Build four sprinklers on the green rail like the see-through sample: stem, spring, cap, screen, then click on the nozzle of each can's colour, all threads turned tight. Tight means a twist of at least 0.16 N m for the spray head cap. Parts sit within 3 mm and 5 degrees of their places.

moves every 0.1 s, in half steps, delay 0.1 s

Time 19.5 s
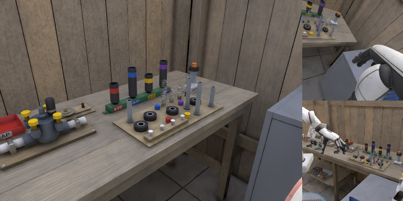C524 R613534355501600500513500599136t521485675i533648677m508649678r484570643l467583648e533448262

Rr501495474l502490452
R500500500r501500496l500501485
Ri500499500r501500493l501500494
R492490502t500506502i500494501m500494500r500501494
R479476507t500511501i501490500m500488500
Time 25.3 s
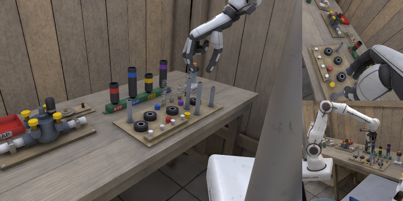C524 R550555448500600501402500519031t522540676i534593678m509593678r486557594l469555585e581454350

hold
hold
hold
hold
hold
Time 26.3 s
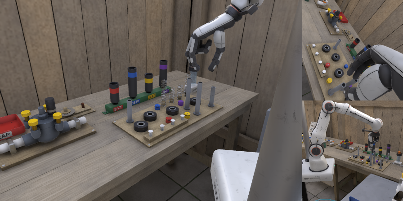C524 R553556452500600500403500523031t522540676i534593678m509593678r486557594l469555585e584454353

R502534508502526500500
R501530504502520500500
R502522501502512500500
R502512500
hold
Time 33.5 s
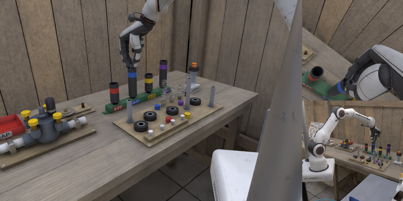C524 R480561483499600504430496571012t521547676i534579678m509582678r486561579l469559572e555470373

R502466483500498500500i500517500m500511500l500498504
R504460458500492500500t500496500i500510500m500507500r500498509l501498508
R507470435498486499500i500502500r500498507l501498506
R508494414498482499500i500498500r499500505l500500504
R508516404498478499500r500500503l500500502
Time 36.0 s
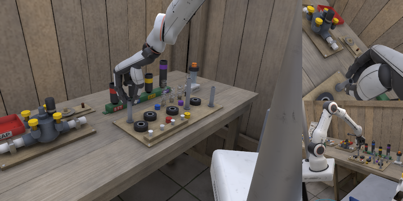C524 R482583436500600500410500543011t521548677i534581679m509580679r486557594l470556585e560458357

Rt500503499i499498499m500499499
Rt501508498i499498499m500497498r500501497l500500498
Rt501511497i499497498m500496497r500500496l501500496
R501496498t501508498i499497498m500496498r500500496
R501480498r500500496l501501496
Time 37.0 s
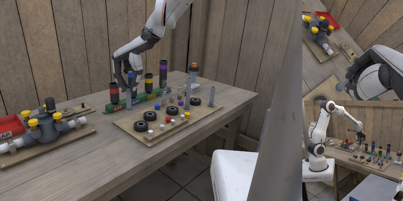C524 R481568438500600501410499543009t522549676i534580678m509580678r486558584l470558576e563456352

R467428551500516500500r499501497l500501497
R459442561500518500500r499502498
R455454570500520500500r500502498l500501498
R454464575502522500500
R456478568502522501500
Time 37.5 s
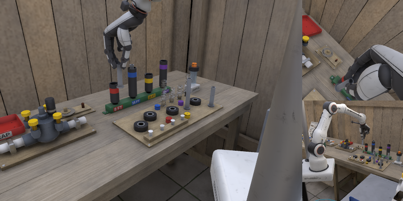C524 R470552454500600500418500558009t521550676i534580678m509580678r486560580l469559572e559459357

R460488559503518503500
R472498539502512501500
R485504524
R494504510
hold
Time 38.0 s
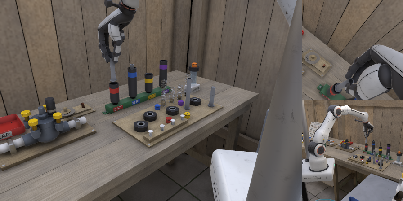C524 R462551466500600500426500567009t521550676i534580678m509580678r486560580l469559572e551467366

R501496498502500501500
hold
R501500498502500501500
R501508496504500499500
R501516496504500499500
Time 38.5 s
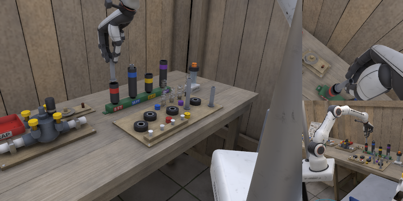C524 R462551467499600502426499567009t521550676i534580678m509580678r486560580l469559572e551467366

R501518496
R503518497
R503522497
R502530500
R502544500
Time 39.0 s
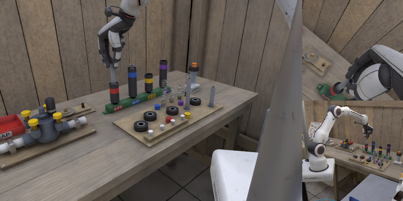C524 R462557466500600503426498567009t521550676i534580678m509580678r486560580l469559572e550467366

R501556498
R503554497
R501544498
R501530498
R501520498
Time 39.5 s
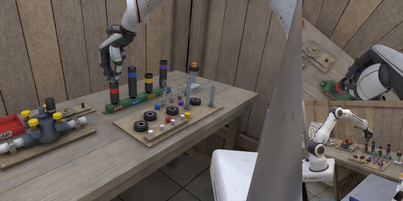C524 R462572466500600503426498567009t521550676i534580678m509580678r486560580l469559572e548470369

R501508498
hold
hold
R501498498t501507498i499496499m499496498r499501500
R501500498t500502499i500499499m500499499r500501500
Rt500499500i500501500m500501500r500499500
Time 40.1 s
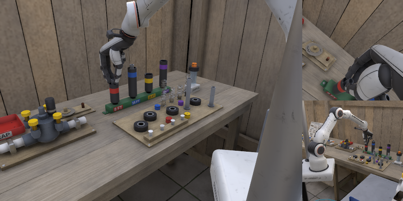C524 R462573466500600503426498567009t522549676i534580678m509580678r486560580l469559572e548471369

Rt500499500i500502500m500502500r500499500
Rt500499500i500503500m500502500
R503496497t500498500i500503500m500503500
R510480498t500494500i500508500m500507500r500500502l500499502
R522462499t500492500i500512500m500510500r500499503
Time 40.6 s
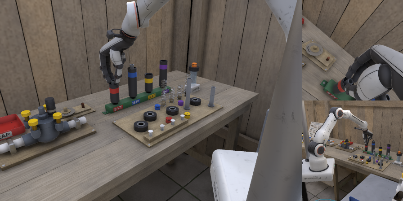C524 R462572466500600503426498567018t521545676i534585678m509585678r486559580l469559572e548470369

R549450499500504500500t500495500i500509500r500498508l500499506
R578450498500508500500l501499504
R598458497500508500500i500500501l501498508
R606470498498510499500r500500503
R611482499498510499500i500499500r500500503l501498504
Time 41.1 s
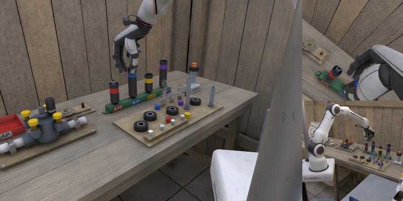C524 R483561466500600503430497571031t521540676i534593678m509593678r486557589l469556582e560461361

R608488497498510499500r500500503l501500502
R608492497498512499500r500500503
R608494497498512499500r500500503l500500501
R610498497498510499500
R611502499498510499500
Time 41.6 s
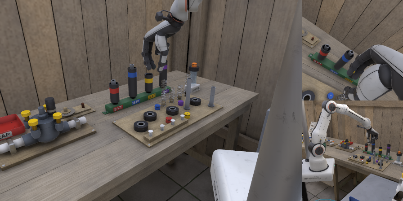C524 R509559466499600502437498578031t521540676i534593678m509593678r486557593l470556584e569456355

R611506499498510499500
R610508497498510499500
R600510497498510499500
R586510498499508496500
R564512499499506496500
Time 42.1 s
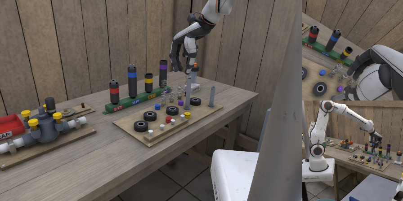C524 R539562466499600501445499584031t521540676i534593678m509593678r486557594l470555584e578453349

R540512497
R520508497
hold
hold
hold
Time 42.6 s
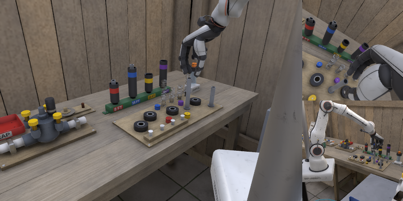C524 R544564466500600501446500584031t521540676i534593678m509593678r486557594l470555584e579453349

R494512499t500504500i500495500m500495500
R488524501
R491526498500498500500t500504500i500495500m500495500
R498520499t500503500i500495500m500495500
R501516498t500503500i500495500m500495500
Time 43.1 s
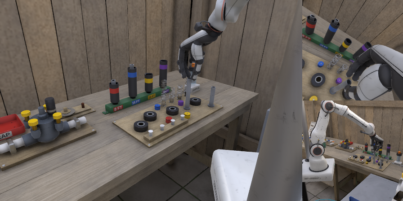C524 R542569466501600501445500584020t521545676i534586678m509586678r486557594l470555584e578454352

R501512498t500503500i500495500m500495500
Rt500504500i500495500m500495500
Rt500504500i500495500m500495500
Rt500499500i500494500m500498500
Rt500503499i499498499m500498499r500500499
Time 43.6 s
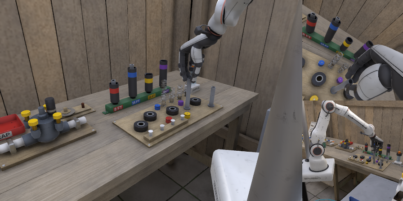C524 R542571466501600501445500584011t521548677i534580679m509580679r486557594l470555584e578454353

Rt501509497i499498498m500497498r500500496l501501497
R501496498t501512497m500497498l501501496
R500480500t501510497i499497498r500500496l501501496
R499460502i499495499m499495498r500500496l501501496
R495436514500502500500t501509498i499494499r500500496
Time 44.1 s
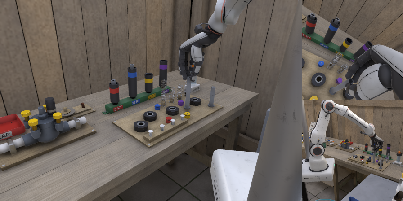C524 R542568466500600501445500584009t522550676i534580678m509580678r486557589l470557580e578454352

R489420525r500501496l500501497
R482412537500504500500i498494498r499501496l500500497
R477414549500506500500t501510497r499501496l500501497
R473422558500508500500
R470430563500510500500r500501497l500501497
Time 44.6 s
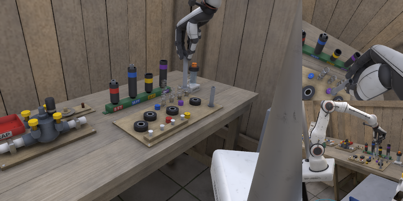C524 R537545478501600500449500586008t522550676i534580678m508579678r486558582l470558574e577454354

R466436566502510501500
R465440570502510501500t500509497r500502498l500501498
R464446572502510500500
R465450576502510500500
R465454576502510501500
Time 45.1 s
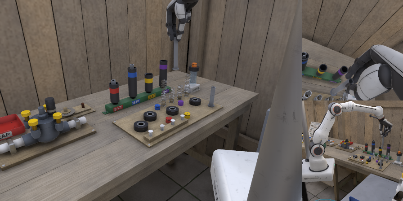C524 R528532495501600500457501590008t521550676i534580678m508579678r486560579l469560572e572460365

R464460574502510501500
R467470569504510501500
R470480565504510501500
R478494546
R488506526
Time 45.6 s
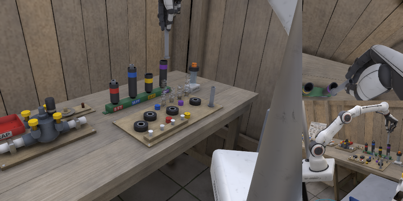C524 R519524514500600500466500594008t521550676i534580678m508579678r486560579l469560572e564478386

R495504512
hold
hold
R503496497
hold
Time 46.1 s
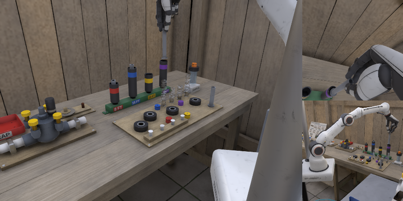C524 R517526517500600501466499594008t521550676i534580678m508579678r486560579l469560572e563483390

R504502499502500501500
R501506498505500503500
R501506498505500505500
R503504497
R504506499502502501500
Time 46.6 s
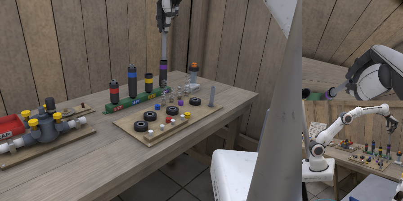C524 R517527517498600504465496594008t521550676i534580678m508579678r486560579l469560572e564480387

R501508498502500501500
R501506498
R503506497i499493497r499501500
R501508498
R501508498
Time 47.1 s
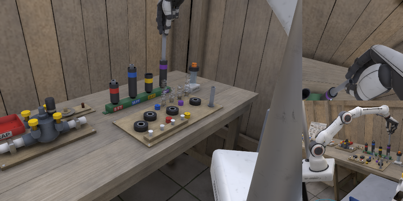C524 R517530517497600505466495594008t521550676i534579678m508579678r485560579l469560572e564478386

R501504498
hold
hold
hold
hold
R501514498
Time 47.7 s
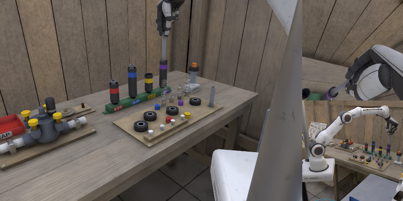C524 R517531517497600505466495594008t521550676i534579678m508579678r485561580l469560572e564478386

R501534498
R501558496
R501572496
R501578498
R503578497
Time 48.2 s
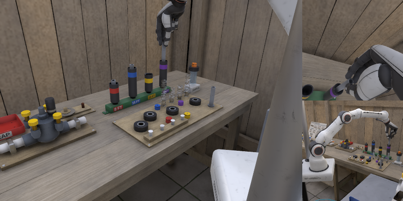C524 R517545517498600504465495594008t521550676i534579678m508579678r485561580l469560572e564478386

R503564497
R501548498
R501532498
R501520498
R501508498
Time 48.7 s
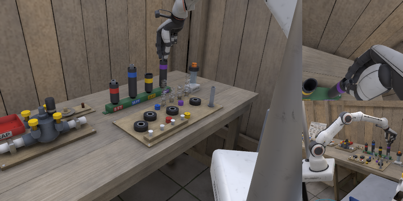C524 R517560517497600504466495594008t521550676i534579678m508579678r485561580l469560572e564480387

hold
hold
R501498498t501507499i499495499m500497499
Rt500502500i500498500m500499500
Rt500499500i500501500m500501500
Rm500501500
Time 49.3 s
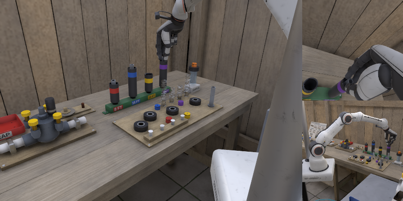C524 R517561517497600505466495594009t520548677i534579678m508579678r485561580l469560572e564480387

R501500498t500499500i500502500m500502500
R503496497t500498500i500503500m500503500
R507482494t500494500i500509500m500509500r500499502l500499502
R516468488t501491500i500513500m500513500r501496505
R536460471500494500500t501494500i500509500m500509500r500498508l501497507
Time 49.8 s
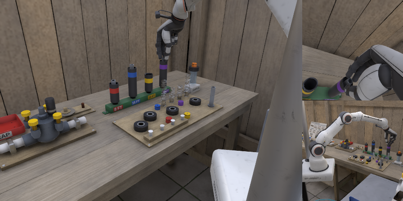C524 R518559517497600505466495594022t520543676i534587678m508587678r486560581l468559573e564479387

R559470453500486500500t501498500r500499506l501499504
R575484441498480499500m501500500r500500503l501498507
R579500436498476499500r500500503l501499506
R579512436496476499500r500500503l501499505
R580518438496478499500i499500500r500500503
